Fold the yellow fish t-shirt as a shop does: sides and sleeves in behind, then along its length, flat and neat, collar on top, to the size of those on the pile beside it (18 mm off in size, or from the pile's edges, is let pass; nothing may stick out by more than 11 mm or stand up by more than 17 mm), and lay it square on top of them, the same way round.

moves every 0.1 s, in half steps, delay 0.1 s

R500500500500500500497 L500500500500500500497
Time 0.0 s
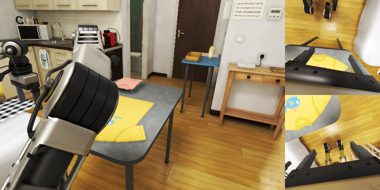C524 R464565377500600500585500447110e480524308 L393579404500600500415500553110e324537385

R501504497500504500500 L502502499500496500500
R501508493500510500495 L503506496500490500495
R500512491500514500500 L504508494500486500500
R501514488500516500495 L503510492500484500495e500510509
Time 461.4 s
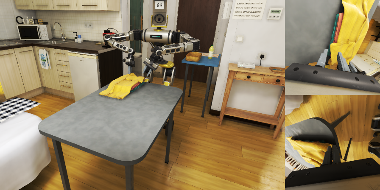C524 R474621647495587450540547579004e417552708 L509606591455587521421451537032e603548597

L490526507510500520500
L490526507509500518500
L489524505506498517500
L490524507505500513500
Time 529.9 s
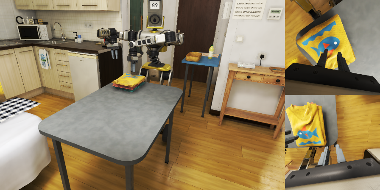C524 R444582631509599495405510530022e404537696 L482602601499600502536502407031e548531576

L473534500497518499500
L482532500497516499500
L489528501499514498500
L496526500
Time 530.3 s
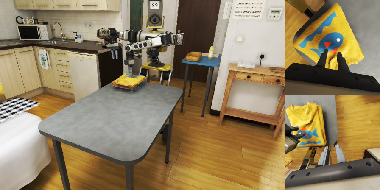C524 R444582631509599495405510530022e404537696 L477609602500600500524500403031e543536579

L498524501
L500522500
L500520500e496506502
L500518500e495502503
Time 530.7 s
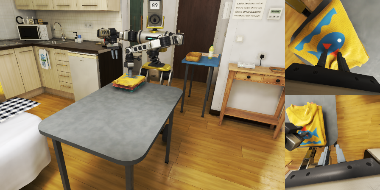C524 R444582631509599495405510530022e404537696 L477614602501600501523500403031e542538579

L500516500
L502516499
L500514500
L500510500
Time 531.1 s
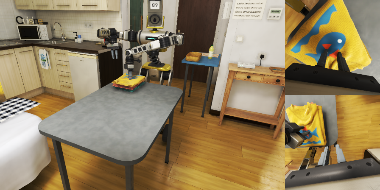C524 R444582631509599495405510530022e404537696 L477618602500600500523500403031e542539579

L500508500
L500506500
hold
hold
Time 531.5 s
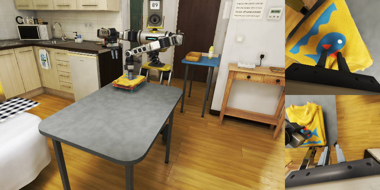C524 R444582631509599495405510530022e404537696 L477619602500600500523500403031e541540579

hold
L500502500
L500506500
L500508500
L500508500
L500510500
hold
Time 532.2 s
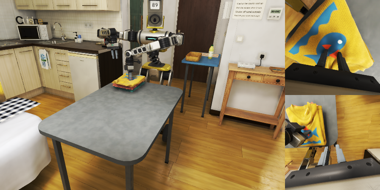C524 R444582631509599495405510530022e404537696 L477619602500600500523500403031e541540579

L502510499500502500500
hold
hold
L500512500
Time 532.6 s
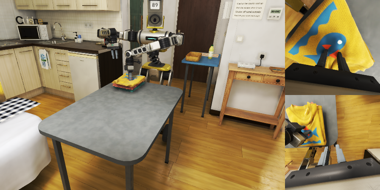C524 R444582631509599495405510530022e404537696 L477620602500600500522500403031e541540579

hold
hold
hold
L502510499
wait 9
L500512500
hold
hold
L503508501
L503504501
L500500500
L500496500
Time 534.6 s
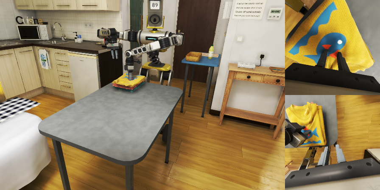C524 R444582631509599495405510530022e404537696 L477619602500600500522500403031e542540579

L500492500
L500488500
L500484500
L500482500
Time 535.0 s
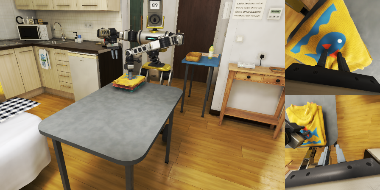C524 R444582631509599495405510530022e404537696 L477617602500600500522500403031e542539579

L500480500
L500480500500500500497
L503478501499496498500
L504476503499490498500
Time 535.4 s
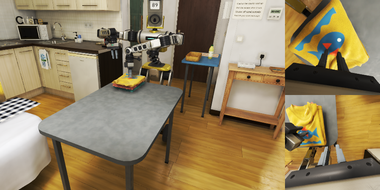C524 R444582631509599495405510530022e404537696 L477612602501600500523500403028e542536579

L509474504500482500500
L517472507500474500500
L526470511500472500500
L533470517500472500500
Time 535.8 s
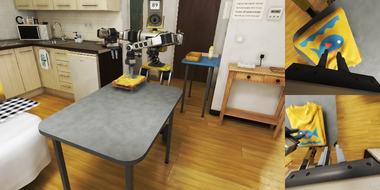C524 R444582631509599495405510530022e404537696 L481606603501600500540500408028e545532578

L536476518500470500500
L533482517500470500497
L531488516500470500500
L530492514500470500500
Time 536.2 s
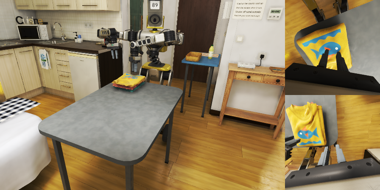C524 R444582631509599495405510530022e404537696 L488602607500600500559500419025e551528576

L529496512500470500500
L527498513500470500500
L525498514502472499500
L524498512502476499500
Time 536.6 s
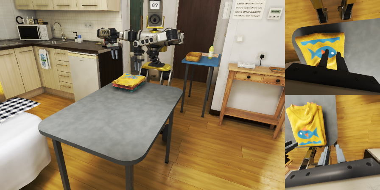C524 R444582631509599495405510530022e404537696 L494601610500600500576500435025e554526575

L522498509500478500500
L520498508499480498500e507486501
L516500510499484498500
L513500509500488500500
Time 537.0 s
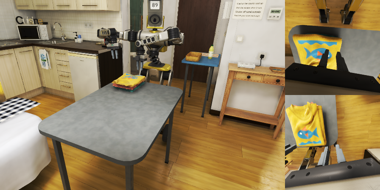C524 R444582631509599495405510530022e404537696 L499600612501600500585499447025e556523575

L509500504500492500500
L503500501
hold
hold
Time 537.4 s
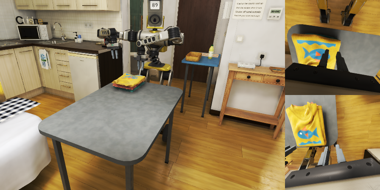C524 R444582631509599495405510530022e404537696 L500600612501600500587499450025e557523575

L501506502
L499514503500498500500
L500518504
L498522505501496502500
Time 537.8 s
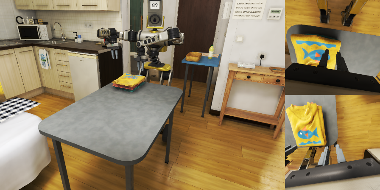C524 R444582631509599495405510530022e404537696 L500603613501600500587499451025e556525575

L498524505
L498528505500496500500
L499528503500496500500
L499528503500496500500
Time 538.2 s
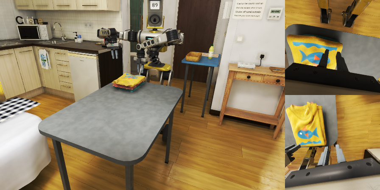C524 R444582631509599495405510530022e404537696 L499609614500600500588500453025e554528574

L498528501
L498528501
L498526501
L498524501
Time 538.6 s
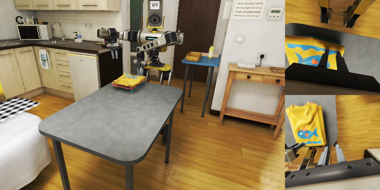C524 R444582631509599495405510530022e404537696 L499615614500600500589500454025e552532575

L498522501
L498518501
L500514500
L500512500
